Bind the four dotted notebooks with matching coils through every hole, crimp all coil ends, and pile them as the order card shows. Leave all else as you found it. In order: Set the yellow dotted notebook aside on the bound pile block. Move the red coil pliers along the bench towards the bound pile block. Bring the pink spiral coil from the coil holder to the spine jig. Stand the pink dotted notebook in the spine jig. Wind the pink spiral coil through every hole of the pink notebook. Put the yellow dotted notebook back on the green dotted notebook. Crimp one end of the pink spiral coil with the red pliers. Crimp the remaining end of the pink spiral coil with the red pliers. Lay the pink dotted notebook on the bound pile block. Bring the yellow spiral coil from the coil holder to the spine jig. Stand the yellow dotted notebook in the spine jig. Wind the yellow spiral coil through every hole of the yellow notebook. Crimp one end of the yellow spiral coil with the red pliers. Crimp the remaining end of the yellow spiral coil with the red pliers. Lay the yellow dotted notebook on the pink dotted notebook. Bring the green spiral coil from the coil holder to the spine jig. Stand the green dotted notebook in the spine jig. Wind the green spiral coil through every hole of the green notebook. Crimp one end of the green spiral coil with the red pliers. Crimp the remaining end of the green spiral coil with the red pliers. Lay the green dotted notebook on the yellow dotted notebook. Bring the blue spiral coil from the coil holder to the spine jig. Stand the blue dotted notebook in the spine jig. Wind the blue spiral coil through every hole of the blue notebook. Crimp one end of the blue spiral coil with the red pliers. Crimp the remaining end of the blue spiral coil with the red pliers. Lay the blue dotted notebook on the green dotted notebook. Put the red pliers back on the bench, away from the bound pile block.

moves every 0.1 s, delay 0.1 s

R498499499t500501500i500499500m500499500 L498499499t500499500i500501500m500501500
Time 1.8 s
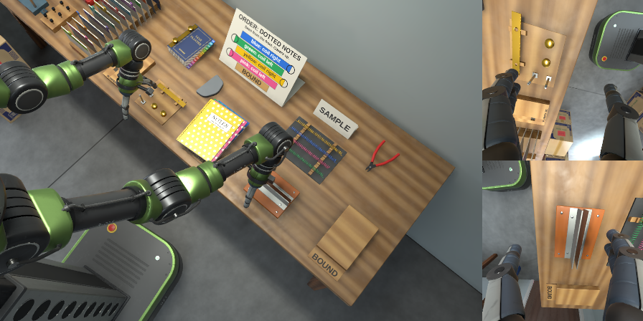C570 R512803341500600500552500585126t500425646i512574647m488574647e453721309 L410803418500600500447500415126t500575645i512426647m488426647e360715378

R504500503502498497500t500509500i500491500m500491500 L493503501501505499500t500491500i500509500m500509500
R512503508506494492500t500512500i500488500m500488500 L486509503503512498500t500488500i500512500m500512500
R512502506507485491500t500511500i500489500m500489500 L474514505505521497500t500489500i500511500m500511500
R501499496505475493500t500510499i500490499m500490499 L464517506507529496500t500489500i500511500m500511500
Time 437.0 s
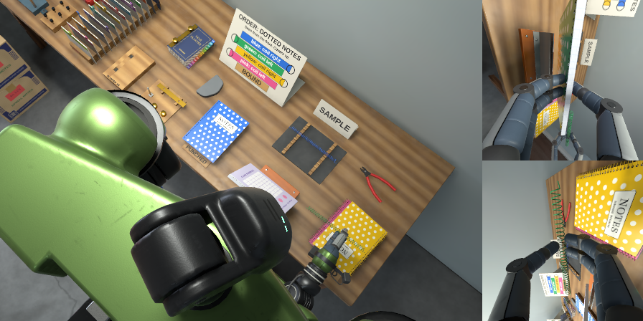C570 R572791300556549567470587462008t500486645i512511646m488512646e550729187 L509788327552563558542422547003t500516644i512496644m488497646e421725341

hold
hold
L498505497505501496500
L499510495508502493500
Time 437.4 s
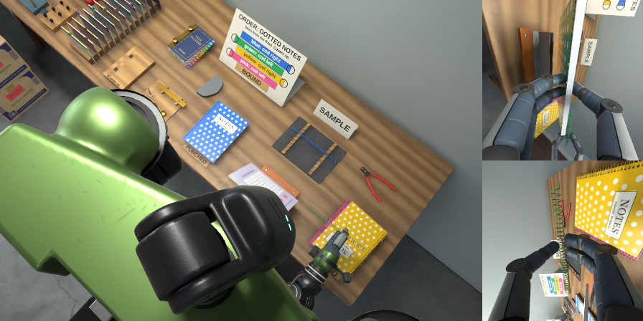C570 R572791300556548567470588462008t500486645i512511646m488512646e550729187 L509788327553562558541422546003t500516644i512496644m488497646e422725342

L501514496508502494500
L502513498503501497500
L502509501497500503500
L501503501491500508500
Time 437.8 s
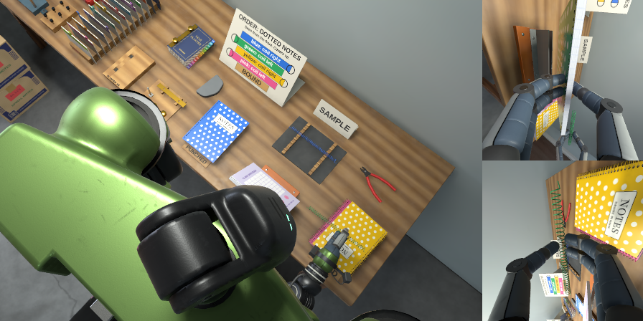C570 R572791300556549567470587462008t500486645i512511646m488512646e550729187 L509793327556556560539417541003t500516644i512496644m488497646e427727341

L504496505488500512500
L507490508486500513500
L511487512486500513500
L512486513486500513500
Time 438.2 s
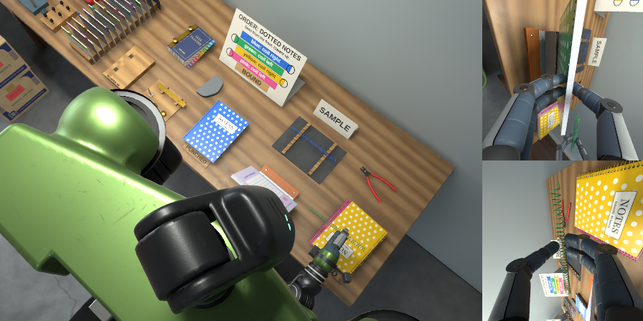C570 R572791300556548567470587462008t500486645i512511646m488512646e550729187 L511792329546572551550431553003t500516644i512496644m488497645e412724332

L514487514486500512500
L514488515485500512500
L516490517485500513500
L518491519484501513500
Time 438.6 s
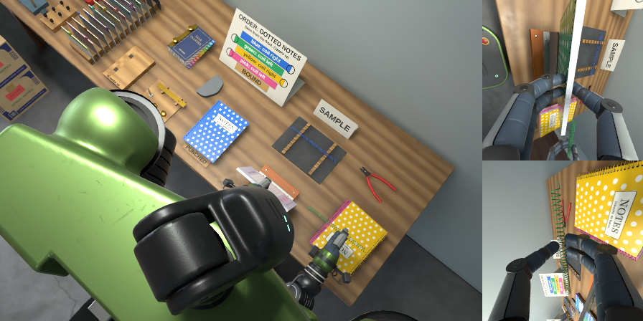C570 R572791300556548567470588462008t500486645i512511646m488512646e550729187 L515788333533587537559450564003t500516644i512496644m488497645e404724307

L520495521485501513500
L520499522485501513500t500484493i500514492
L518504520483500515500
L515509516481500517500t500482493i500512494m500514492
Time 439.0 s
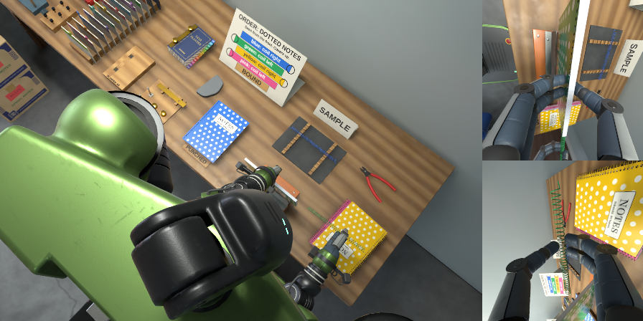C570 R572791299556548567471588462008t500486645i512511646m488512646e550729187 L521786340520596521565471571002t500518644i512499642m488499644e416731291

L511511511481501518500t500481492i500510495m500512493
L507511507483501516500
L503509503488501512500t500480492i500509496m500510495
L500508500
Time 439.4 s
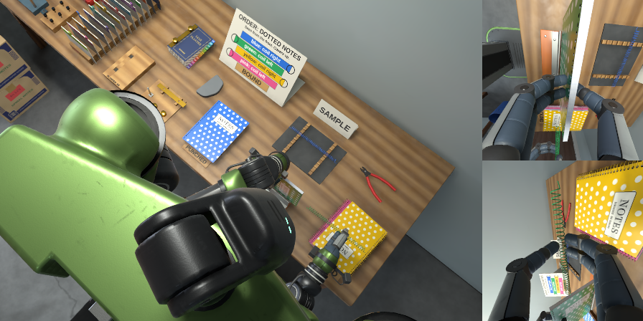C570 R572791300556548567470587462008t500486645i512511646m488512646e550729187 L524787343504600503568495573002t500519644i512499642m488500643e432737292

hold
L497507497498500502500
hold
hold
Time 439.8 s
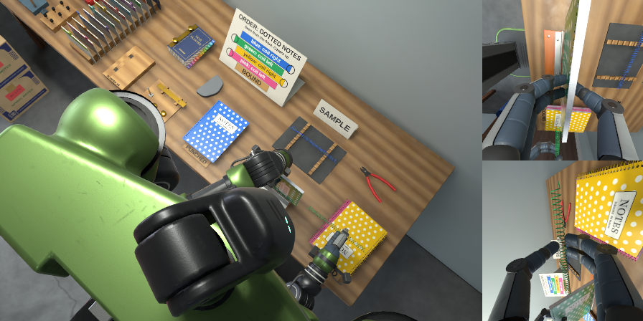C570 R572791299556548567470588462008t500486645i512511646m488512646e550729187 L524788343502600501568498573002t500518644i512498643m488499643e434737292

L498507498
R501500501 L498500498
R503499501 L498488497
R504499501 L495481493503500498500
L490480488510500492500
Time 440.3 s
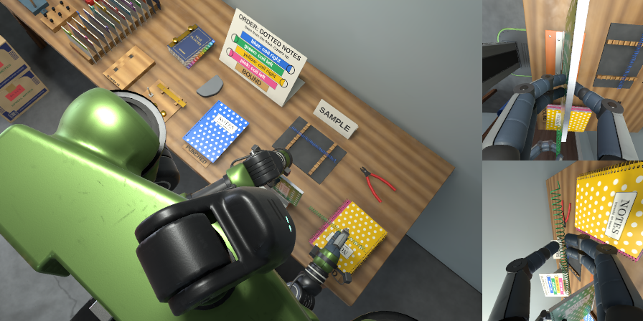C570 R573791300556548567470587462008t500486645i512511646m488512646e549729187 L524785342502600500568498573003t500518644i512498643m488498644e433737292

L483489482517499486500
L479500479521499482500
L478508478522499480500
L480512479521500480500
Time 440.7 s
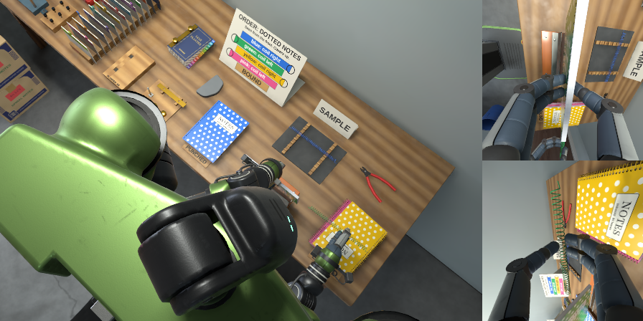C570 R573791300556548567470588462008t500486645i512511646m488512646e548729187 L518783337519596522564471571003t500518644i512498643m488498644e413729294

L482513480521501481500
L485512483520501482500t500480491
L487510484519500482500
L489509485518500482500
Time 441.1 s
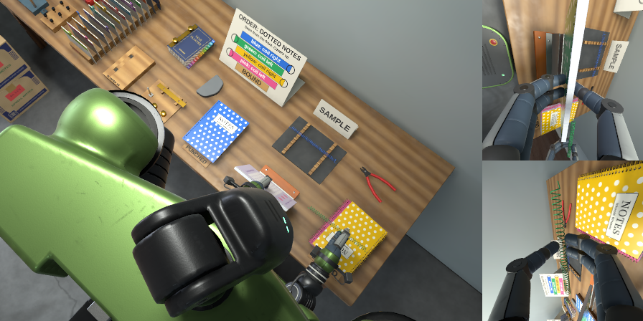C570 R573791300556548567470587462008t500486645i512511646m488512646e548729187 L513788331537582543556443561003t500517644i512498643m488498644e404723318

L489508485517500483500
L490508486515500486500
R500500499 L493505490511500490500
hold
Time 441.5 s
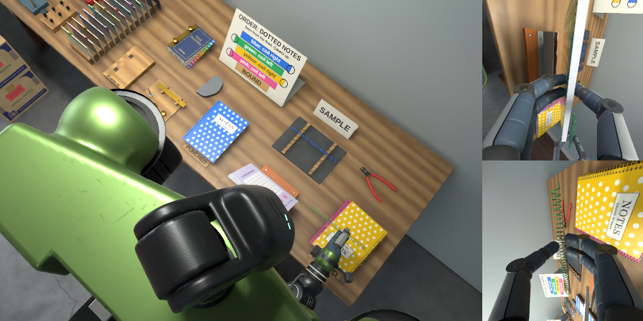C570 R573791300556548567470587462008t500486645i512511646m488512646e548729187 L510790327551566556544425549003t500517644i512498643m488498644e419725340

Lm500511495
hold
hold
hold
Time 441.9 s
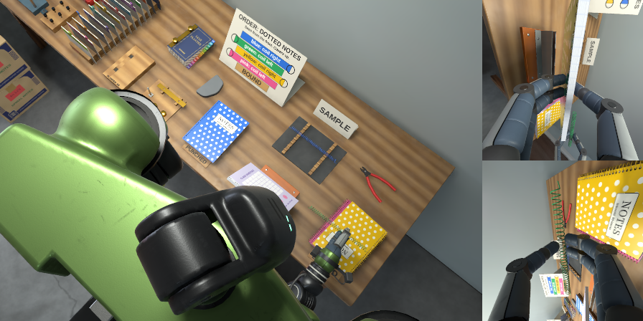C570 R573791300556548567470587462008t500486645i512511646m488512646e548729187 L509790327551564557543423547003t500517644i512497643m488498644e421725341

hold
L501507500498501502500
L503514501496501504500
L503517501495501504500
L502513501494501504500
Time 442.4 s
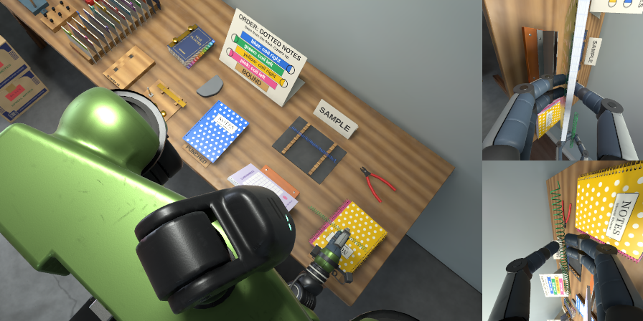C570 R573791300556548567470587462008t500486645i512511646m488512646e548729187 L510793327550567555546426549003t500517644i512497643m488498644e419726337

L501507502492501506500
L502501503490500510500
L505495506487500512500
L508490509486500513500
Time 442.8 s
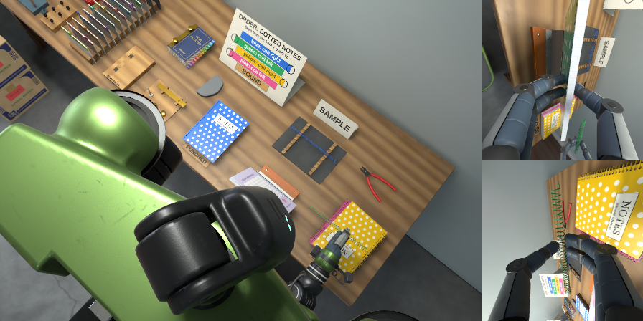C570 R573791300556548567470587462008t500486645i512511646m488512646e548729187 L511796328544576548552435556003t500517644i512497643m488498644e411724329

L510488511486500512500
L512487512486500512500
L513488513486500512500
L514489515486500512500
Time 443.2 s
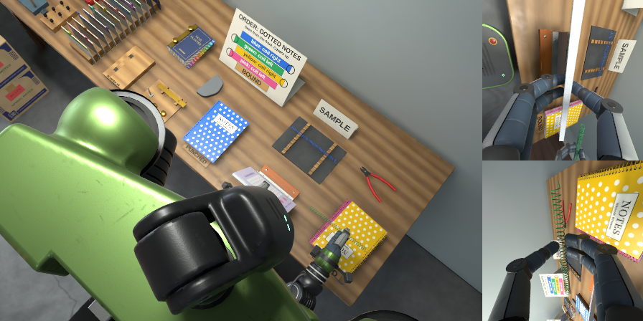C570 R573791300556548567470588462008t500486645i512511646m488512646e548729187 L513793331531589534560454565003t500517644i512497644m488497645e405725306

L515491517485500512500
L517493518485501513500
L518497519484501514500
L518501519485501514500
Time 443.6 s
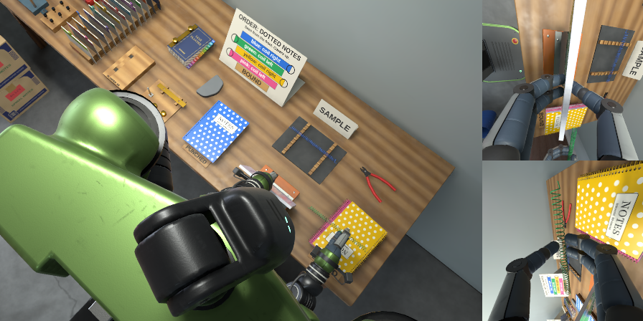C570 R573791300556548567470587462008t500486645i512511646m488512646e548729187 L518790336518597518565475572003t500517644i512497644m488497645e416731292

L516505518485501513500
L513507515487501512500
L508505510491501508500
Lt500480490i500511495m500511495
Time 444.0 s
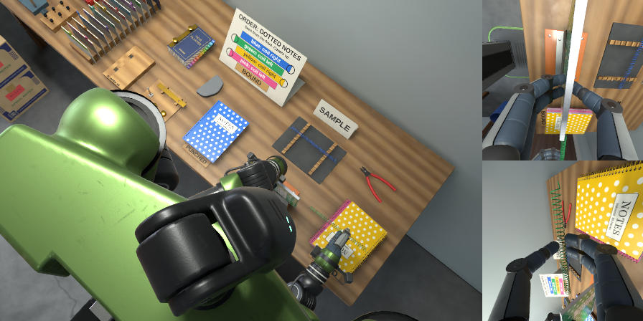C570 R573791300556548567470587462008t500486645i512511646m488512646e548729187 L523792341503600501568497574003t500517644i512497644m488497645e432737292

hold
hold
hold
hold
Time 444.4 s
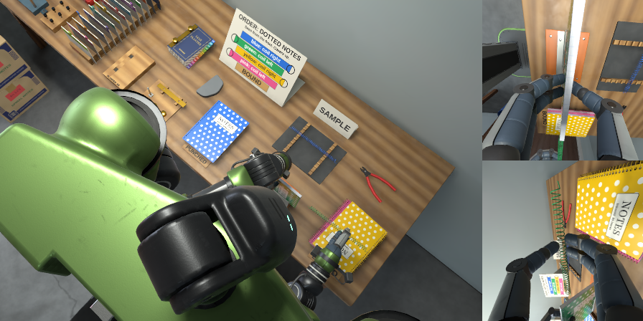C570 R573791300556548567470587462008t500486645i512511646m488512646e548729187 L524792342501600499568500573003t500516644i512496644m488497645e434737292

R496500503 L500506500
R492500505 L500513500
R488499507 L500516500
R488500507 L500513500
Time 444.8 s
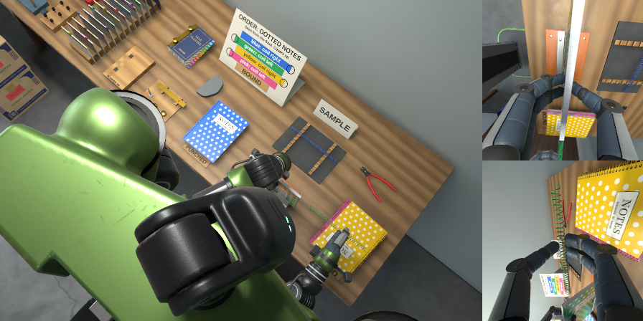C570 R571791301556548567470588462008t500486645i512511646m488512646e551730188 L524795342501600499568500573003t500516644i512496644m488497645e434737292

R491500505 L500510500
L499508499
L499506499
hold
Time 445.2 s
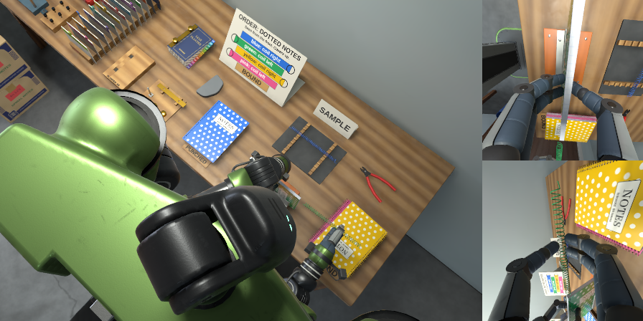C570 R569791302556548567470587462008t500486645i512511646m488512646e553730190 L524799342501600499568500573003t500516644i512496644m488497645e434737292

hold
hold
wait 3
R498499500500500499500
R496500501
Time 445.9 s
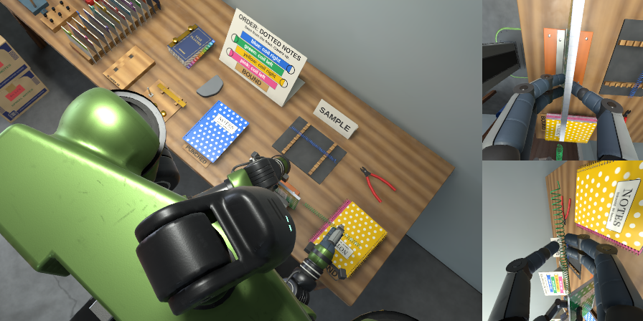C570 R569791302556548567471588462008t500486645i512511646m488512646e553730190 L524799342501600499568500573003t500516643i512496644m488497645e434737292

R494500502
R493500503
R493500504
R494500504
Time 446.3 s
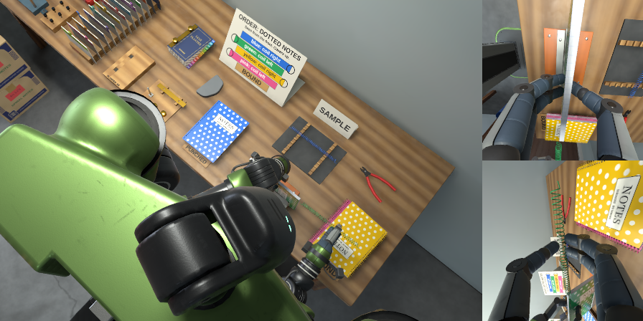C570 R567791303557548567471588462008t500486645i512511646m488512646e555731192 L524799342501600499568500573003t500516643i512496644m488497645e434737292

R495500504
hold
R498499503
hold
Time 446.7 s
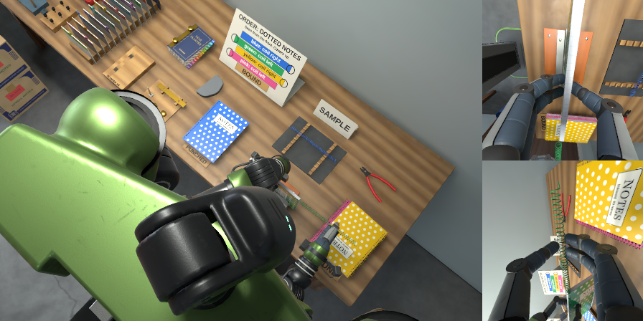C570 R566791304557548567471588462008t500486645i512511646m488512646e556732194 L524799342501600499568500573003t500516643i512496644m488497645e434737292

R499499502
R499500502t500509496i500495498m500495498
R499500502
R499500502
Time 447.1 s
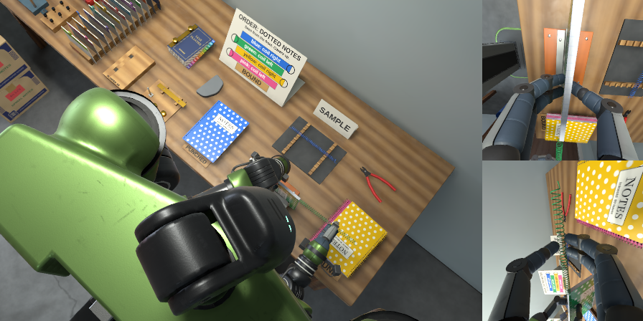C570 R565791305557548567471588462008t500487644i512512646m488512646e555732194 L524799342501600499568500573003t500516643i512496644m488497645e434737292

Ri500493498m500494498
R499500501t500509497m500493498
Rt500510496i500492497m500492497
R498500501
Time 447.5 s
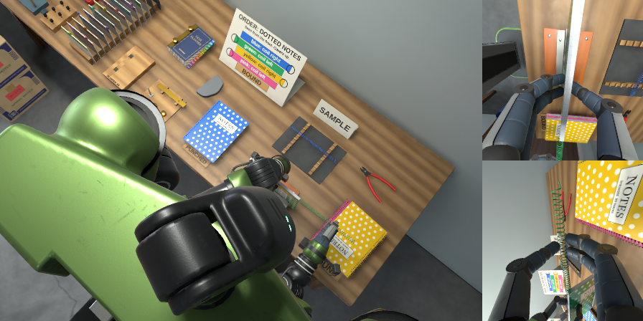C570 R565791305557548567471588462007t500488644i512512646m488513646e555732195 L524799342501600499568500573003t500516643i512496644m488497645e434737292

Rt500509497m500492497
R498500501t500508497
hold
R498499501m500493497
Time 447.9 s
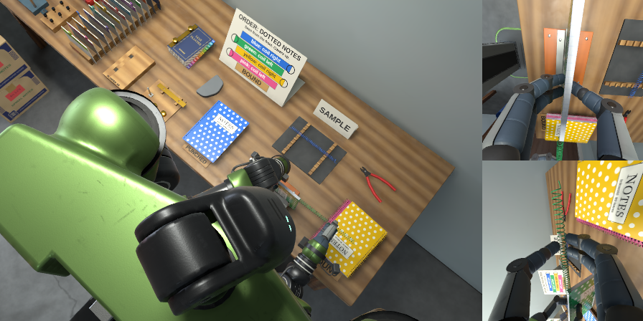C570 R565791306557548567471588462007t500488644i512512646m488513646e555732195 L524799342501600499568500573003t500516643i512496644m488497645e434737292

R498499501i500493497
R498499502
R500500500m500493498 L500499500
hold
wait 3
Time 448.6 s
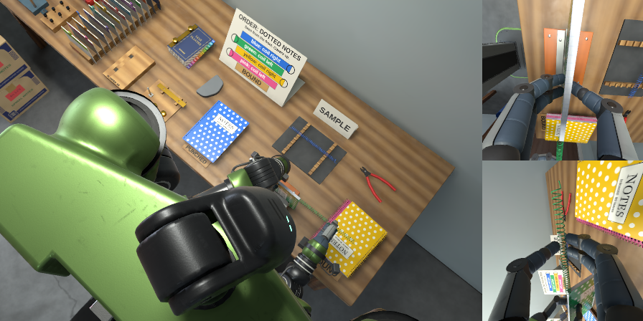C570 R565791306557548567471588462007t500488644i512512646m488513646e555732195 L524799342501600499568500573003t500516643i512496644m488497645e434737292

hold
R500498501494501504500
R500497502488502509500
R500497502483502514500t500507497
R500497501482501515500
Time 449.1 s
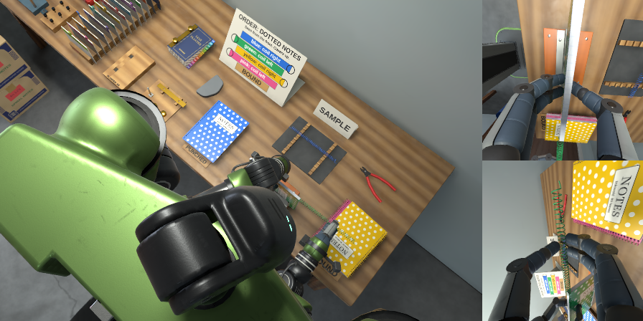C570 R565791306553559560464581453007t500488644i512512646m488513646e554731193 L524799342501600499568500573003t500516643i512496644m488497645e434737292

R500497501482501516500
R500497501482501516500
R500497502482501516500
R500497502482501515500
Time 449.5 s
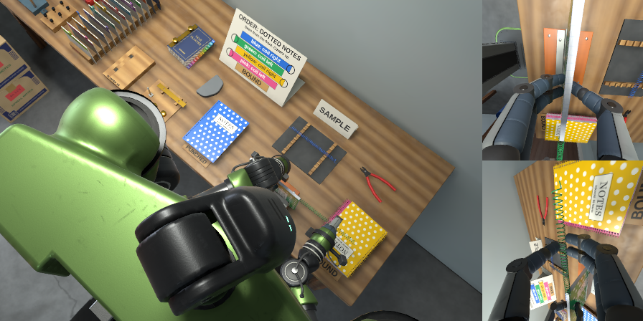C570 R565791306541579545450561439008t500487644i512512646m488512646e548731190 L524799342501600499568500573003t500516643i512496644m488497645e434737292

R501497503482501515500
R501498503482501516500
R501498503482501516500
R501499502482501516500
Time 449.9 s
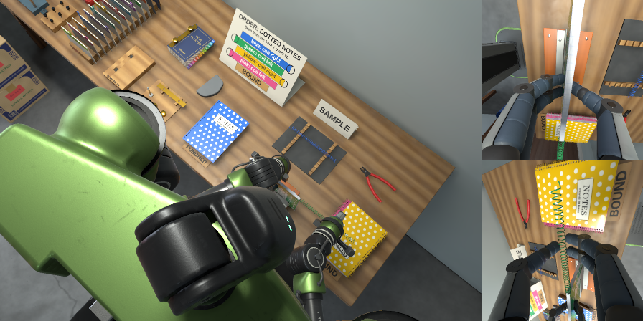C570 R566791306526593526440537429008t500487644i512512646m488512646e541733194 L524799342501600499568500573003t500516643i512496644m488497645e434737292

R500499502482501516500
R500499502482500516500
R500499502482500516500
R501499502482500516500
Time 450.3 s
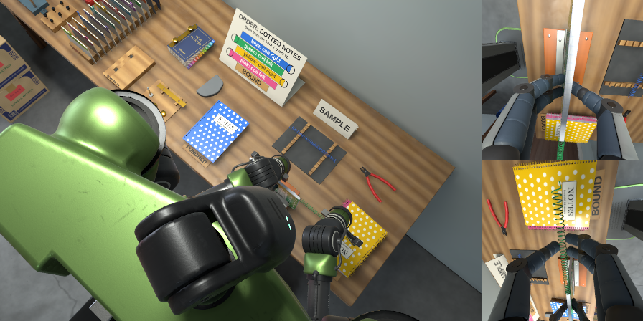C570 R566791307509599506435511425008t500487644i512512646m488512646e537737205 L524799342501600499568500573003t500516643i512496644m488497645e434737292

R501500502482501516500
R501500502482501516500
R501500502482501516500 Li500513494m500511495
R501500502481501516500
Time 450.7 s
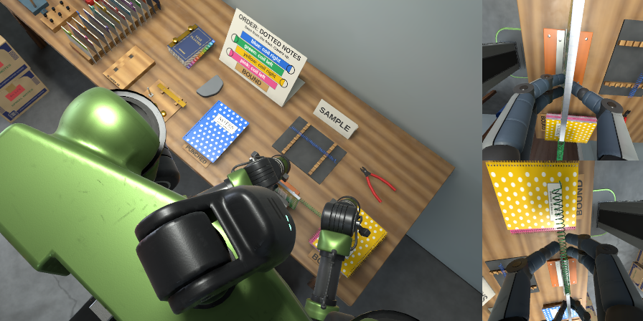C570 R566791307491599486435483426008t500487644i512512646m488512646e537740219 L524799342501600499568500573003t500516643i512496644m488497645e434737292

R501501502481501515500
R501501502481501515500
R501501502482502515500
R501501501482502516500
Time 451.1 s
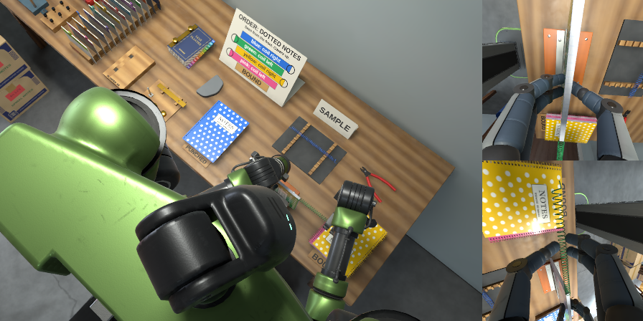C570 R566791307474590465440457433008t500487644i512512646m488512646e541741234 L524799342501600499568500573003t500516643i512496644m488497645e434737292

R500501501482502516500
R500502501481501516500
R500502501481501515500
R501502501481501515500
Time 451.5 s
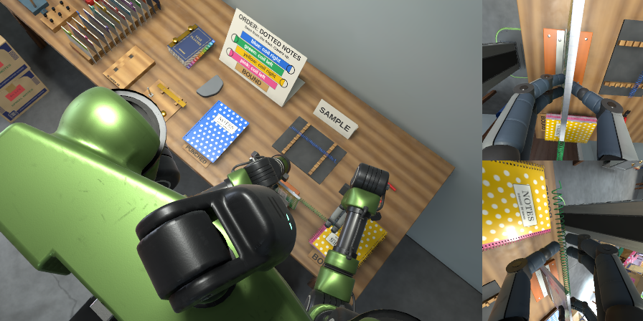C570 R566791308458574448449433446008t500487644i512512646m488512646e547739247 L524799342501600499568500573003t500516643i512496644m488497645e434737292

R501502501482501515500
R501502501482501515500
R500502501482501515500
R500502500482501515500
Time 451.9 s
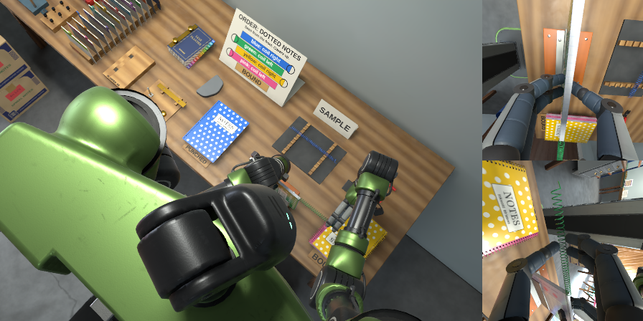C570 R566791308446553435462415463008t500487644i512512646m488512646e554735260 L524799342501600499568500573003t500516643i512496644m488497645e434737292

R500502500482502515500t500507498m500492497
R500501500484502515500
R500501500489501510500
R500500500494500505500
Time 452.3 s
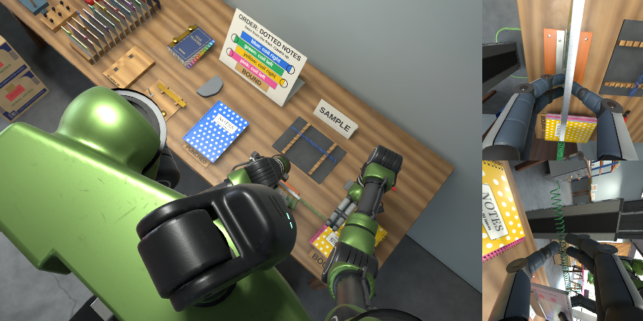C570 R566791308437530428477405481008t500487645i512512646m488512646e561729272 L524799342501600499568500573003t500516643i512496644m488497645e434737292

hold
Rt500507498i500494498m500493497
Rt500506498
Rm500494497
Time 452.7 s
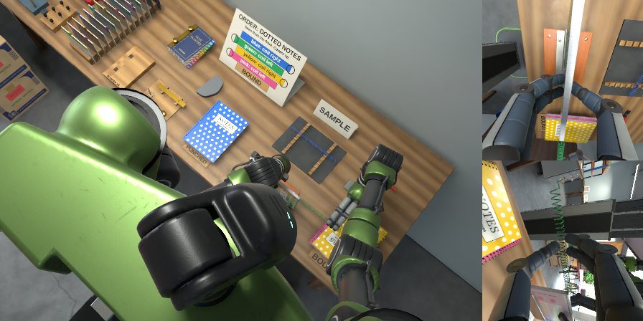C570 R566791308437528427478404482008t500487645i512512646m488512646e561728273 L524799342501600499568500573003t500516643i512496644m488497645e434737292

L500500499t500490496i500507497m500506498
Rt500506498i500495499m500495498 Lt500501500i500501500m500501500
Lt500501500i500499500m500499500
L499500499t500502500i500497500m500497500
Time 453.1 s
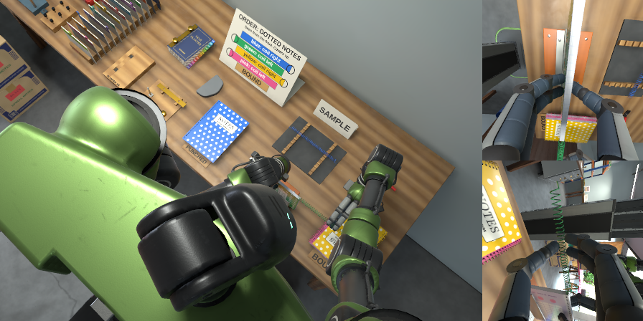C570 R567792308437528427478404482008t500486645i512512646m488512646e561728273 L524799342501600499568500573006t500518644i512496645m488496646e434737292

Lt500503500i500496500m500496500
Lt500508500i500487500m500487500
Rt500505498i500496498 Lt500509501i500486501m500485500
Rm500496499 Li500488502m500487501
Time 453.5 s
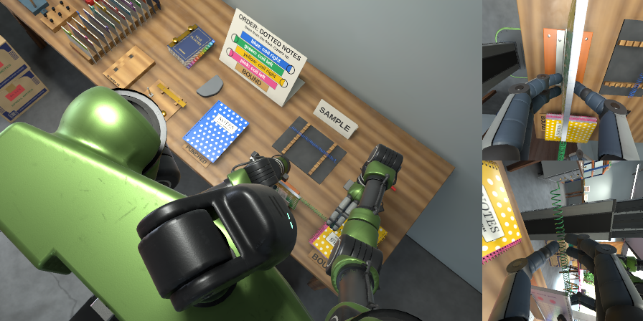C570 R566792308437528427478404482008t500486645i512512647m488512646e561728273 L524799342501600499568500573022t500525644i512486645m488486646e433737292

Lt500501501
Lt500497501i500496501
Rt500506498m500495498 Lt500496500
Lt500497500m500499500
